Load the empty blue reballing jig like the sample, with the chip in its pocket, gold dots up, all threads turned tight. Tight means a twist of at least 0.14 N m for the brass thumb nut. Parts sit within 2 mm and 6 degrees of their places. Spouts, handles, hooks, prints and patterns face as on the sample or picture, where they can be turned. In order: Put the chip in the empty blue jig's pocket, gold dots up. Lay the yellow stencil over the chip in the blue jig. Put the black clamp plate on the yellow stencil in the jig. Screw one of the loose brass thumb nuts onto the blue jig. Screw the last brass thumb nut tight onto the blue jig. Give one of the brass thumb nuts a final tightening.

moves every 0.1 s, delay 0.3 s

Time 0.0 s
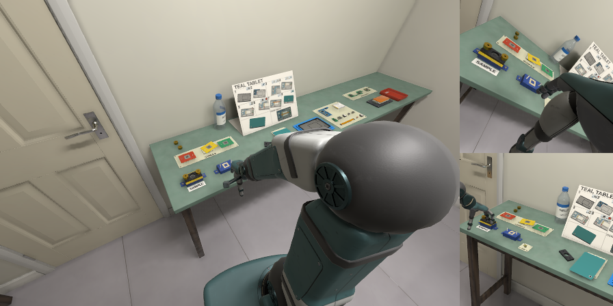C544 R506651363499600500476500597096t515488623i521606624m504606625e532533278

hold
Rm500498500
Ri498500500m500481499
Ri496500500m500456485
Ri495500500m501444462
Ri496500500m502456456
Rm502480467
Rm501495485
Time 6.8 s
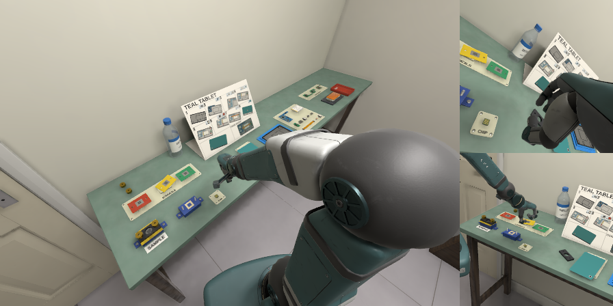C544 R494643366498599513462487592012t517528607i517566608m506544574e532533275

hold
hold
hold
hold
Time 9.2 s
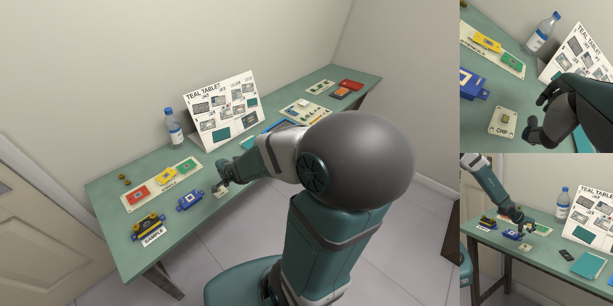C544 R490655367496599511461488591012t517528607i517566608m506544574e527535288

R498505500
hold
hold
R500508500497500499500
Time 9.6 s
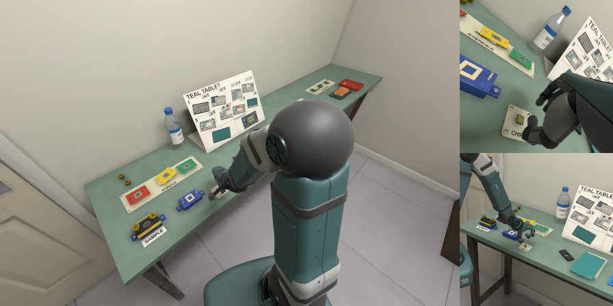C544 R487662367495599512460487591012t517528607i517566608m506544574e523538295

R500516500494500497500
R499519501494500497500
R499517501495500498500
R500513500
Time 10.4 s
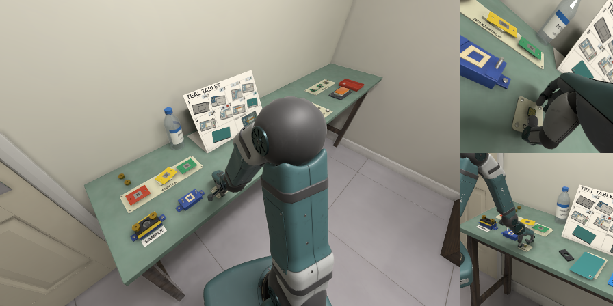C544 R487671367498600503460496591012t517528607i517566608m506544574e519541304

hold
Rt501505500i501495500
hold
Ri501495500
Ri500495500
Ri500495500
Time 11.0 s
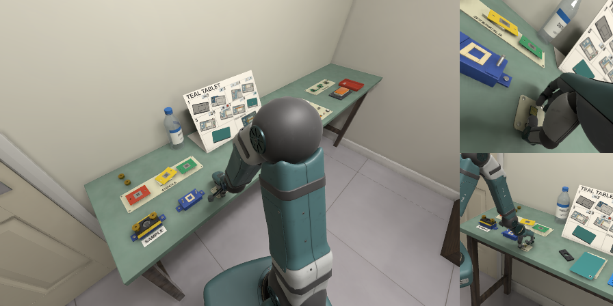C544 R487672367498600503460496591009t517529607i518564608m506544574e519542304

Rt499501500i500495500
Rt499498499i500499499
Rt500502498i501497498m500500499
Rt501503498i501496498m500500497
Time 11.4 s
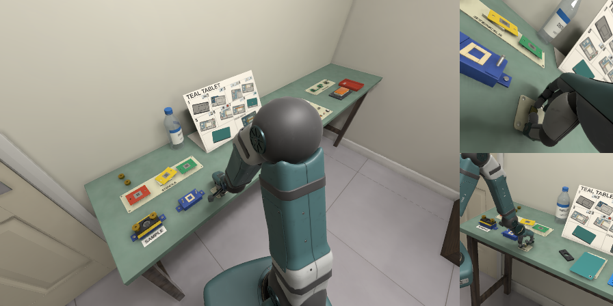C544 R487672367498600504460496591004t518533607i518559608m506544574e519542304

hold
Rt500503499m500500497
Rm500500497
Rm500500497
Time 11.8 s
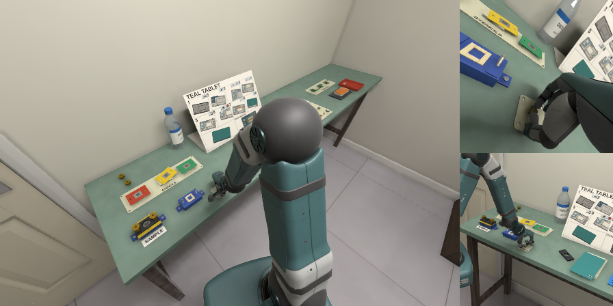C544 R487672367498600504460496591003t518533606i519558608m506544573e519542304

R500499500m500500497
R500495500
R500489499m500500497
R499479499500499500500
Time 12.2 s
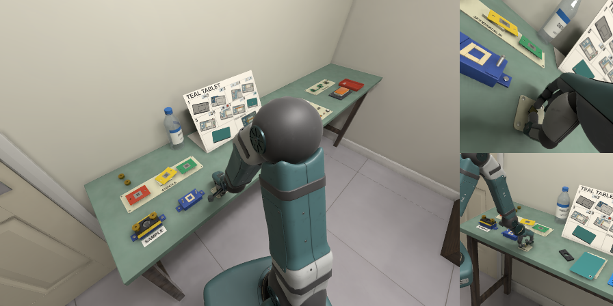C544 R487672367498600504460496591003t518533607i519558608m506544569e519541304

R494471498501498500500
R481473492502493500500i501495497m500501498
R467480486502488499500
R457489482502485498500
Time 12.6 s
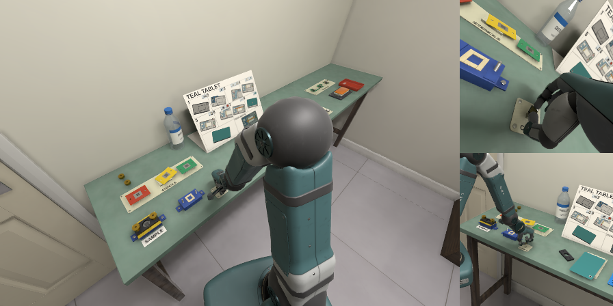C544 R487665367498600504459496591003t518533607i519558609m506544566e522538296

R452496481502483498500
R453504481501484497500
R457510482500485497500
R472517487500491498500
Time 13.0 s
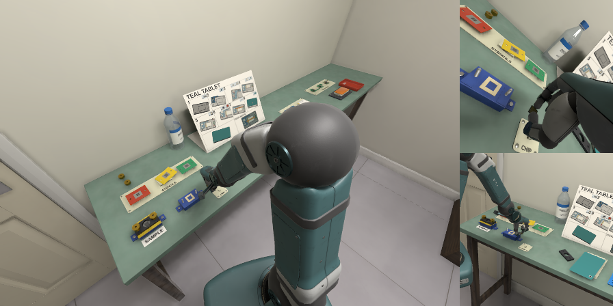C544 R473658361499600507443494582003t518533607i519558608m506545564e520537291

R486520493500496500500
R495514497
R498505498
hold
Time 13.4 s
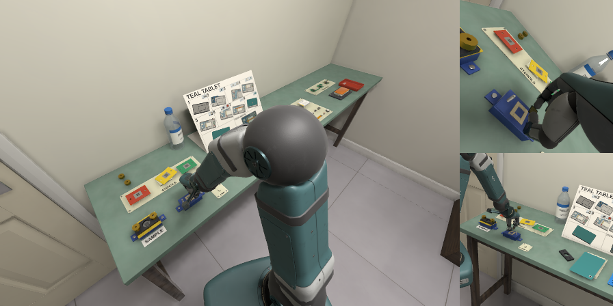C544 R459663355502600508429496571003t518533607i519558608m506545564e513540296

hold
R500504500501498499500
R500506500503496498500
R500506500
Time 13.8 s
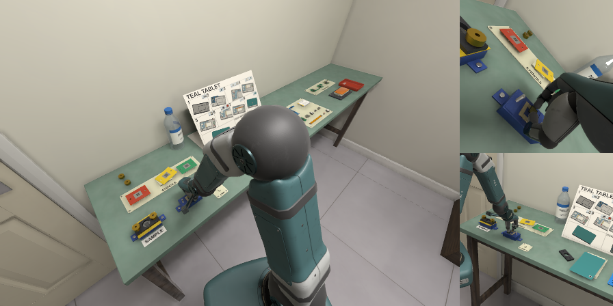C544 R458665355502600508429496570003t518533607i519558608m506545564e512540296

R500505500501499500500
hold
hold
hold
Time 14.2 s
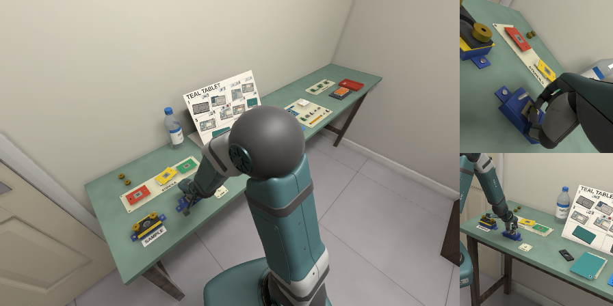C544 R458667355503599510426495568003t518533607i519558608m506545564e511541298

R500500501
R500499501
R500500501
hold
hold
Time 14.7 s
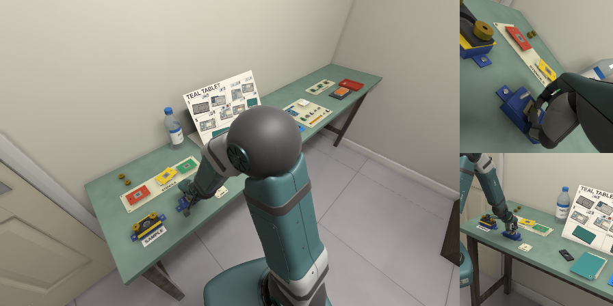C544 R458668355503599511426495567003t518533607i519558608m506545564e510541298

hold
Rt499501499i500498498
Rt500499500i500499500
Rt500498500i500502500
Rt500495501i500504500
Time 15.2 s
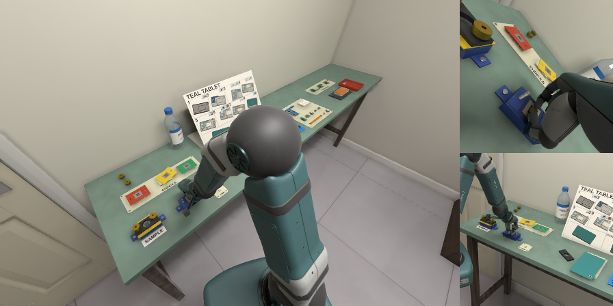C544 R458668355503599511426495568003t518533607i519558608m506545564e510541298

Rt500492502i499509500m500499502
Rt499493502m500499505
Rt499495501i499504500m500500506
Rt499497499m500500506
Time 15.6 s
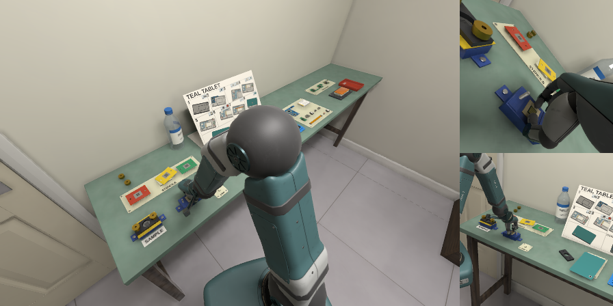C544 R458668355503599511426495568009t518529607i518562608m506545565e510541298

Rt499498499m500500505
Rt499499499
Rt500502500m500500502
Rt500503500
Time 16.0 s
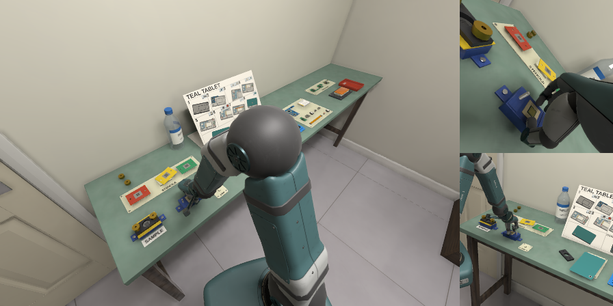C544 R458668355503599510426495568016t517524607i517566608m506544572e510541298

Rm500500501
hold
hold
R501487499503500502500
R500474500506500505500
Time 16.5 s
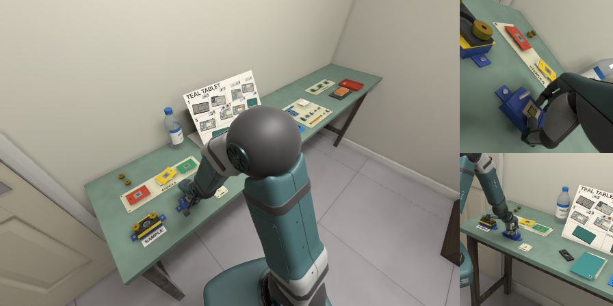C544 R458668355503599511426495568013t517527607i517566608m506544574e510541298

R496466503508499507500
R490467509510499508500
R477476520512498509500
R467487529513497508500
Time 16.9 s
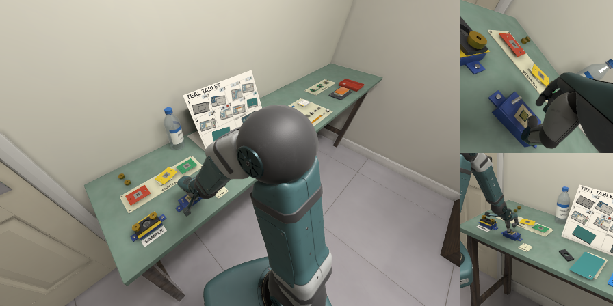C544 R457659356497598518427485566013t517527607i517566608m506544574e515538293

R461496535510497506500
R459501536507497503500
R459506536503496498500
R460510535499496494500
